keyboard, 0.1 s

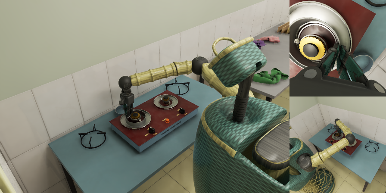R -162 970 1268, 0 100 0, -72 0 69, 6. Base. Camera 1080, -3 56 83, 100 6 0

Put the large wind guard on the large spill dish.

> r1 z10
